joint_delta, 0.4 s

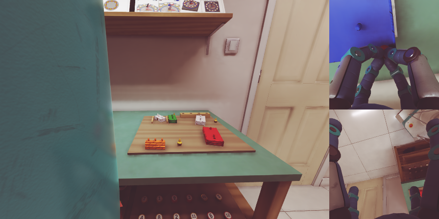R joints 20 146 6 99 -30 102 106, 273 -393 1245, 0 0 -100, 0 100 0, 126, tips 0 -73 123, 72 0 123, 0 72 123, -72 0 123. L joints 108 134 -135 43 114 -81 -72, -15 847 928, 0 0 -100, -100 -8 0, 4, tips 0 8 122, 10 0 122, 0 -9 122, -9 0 122. Torso joints 397. Base. Head 60 16. Camera 124 77 1036, 49 83 -27, 86 -51 0

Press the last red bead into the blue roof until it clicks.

R499502502499502501500500r500500500 L502498498493501495496496t500496498i494500497m500507496r506500497 B500500500 E500500
